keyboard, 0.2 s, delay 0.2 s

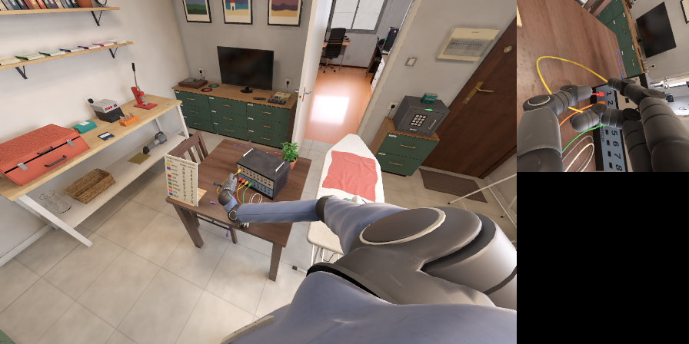R -177 834 799, -5 44 90, 49 -77 41, 3, tips 0 -29 169, 15 17 178, -15 -25 119. Base. Camera 1732, 0 69 72, 100 0 0

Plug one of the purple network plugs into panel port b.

> a2 r3 s3 q7 l10
